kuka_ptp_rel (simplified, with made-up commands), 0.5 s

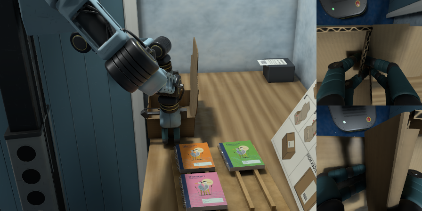R joints 40 35 -91 93 48 -50 -15, 348 -67 -6, 4 27 -96, 14 95 27, 9, tips 19 -13 107, 19 12 108, -19 12 107, -19 -13 107. L joints -2 14 -29 100 5 -85 -70, 383 148 29, 14 4 -99, 18 98 7, 0, tips 18 -7 121, 19 -23 133, -19 -6 131, -19 8 132. Torso joints 870. Base. Camera 190 -1175 610, 10 91 -40, 99 -13 -5

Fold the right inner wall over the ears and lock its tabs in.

R: PTP_REL {A1 0.04, A2 -0.20, A3 0.03, A4 -0.36, A5 0.22, A6 0.06, A7 -0.22}
R: GRIP(16.7)
R: SET_thumb({thumb_x 0.0, thumb_y -2.9, thumb_z 1.5})
R: SET_index({index_x 0.0, index_y 1.8, index_z 1.9})
R: SET_middle({middle_x 0.0, middle_y 1.3, middle_z 0.6})
R: SET_ring({ring_x 0.0, ring_y -1.9, ring_z 1.3})
L: PTP_REL {A1 0.14, A2 -0.08, A3 -0.14, A4 -0.17, A5 -0.23, A6 0.06, A7 0.07}
L: GRIP(111.7)
L: SET_thumb({thumb_x -0.1, thumb_y 80.4, thumb_z 17.8})
L: SET_index({index_x 0.0, index_y -49.9, index_z -2.1})
L: SET_middle({middle_x 0.0, middle_y -75.0, middle_z 7.2})
L: SET_ring({ring_x 0.0, ring_y 74.5, ring_z 7.2})
